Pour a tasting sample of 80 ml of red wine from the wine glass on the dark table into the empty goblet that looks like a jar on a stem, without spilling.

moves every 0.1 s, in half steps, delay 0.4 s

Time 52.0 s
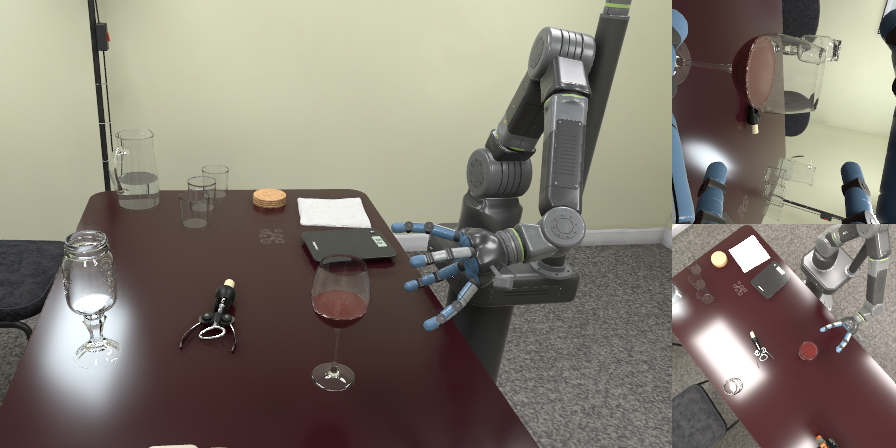C524 R541619465406531486468433567150t500415647i585500647m500585647r415500647e611536539

R420550503t500510502i483500503m500483503r517500503
R419540501t500501500i501500500m500501500r499500500
R427528499t500506501i491500501m500491501r509500501
R439518497t500496499i508500498m500507498r492500498
R454508495t500497499i505500498m500505498r495500498e490514482
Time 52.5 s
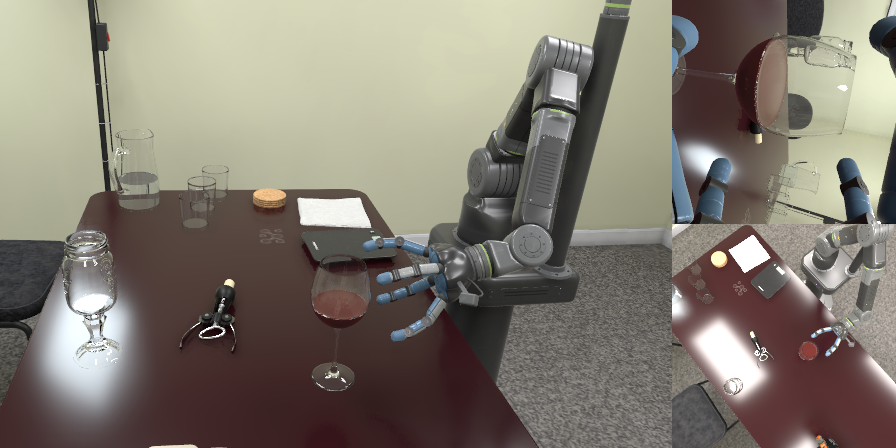C524 R528629466406531486468433567140t500421647i578500647m500578647r422500647e608541530

R469504497i507500498m500506498
R481502499
Rm500501500
Rm500499500
Rt500505500i497500500m500496500r503500500
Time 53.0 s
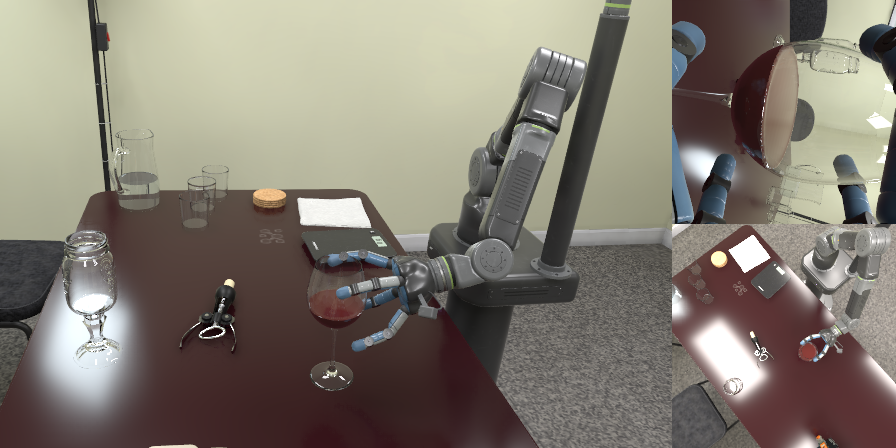C524 R514634465406531486468433567138t500423647i576500647m500577647r424500647e604545525

Rt500506500i495500500m500494500r505500500
Rt500505500i495500500m500495500r505500500
Ri495500500m500495500r505500500
Rt500501500i495500500m500494500r505500500
Rt500501500i495500500m501500500r505500500
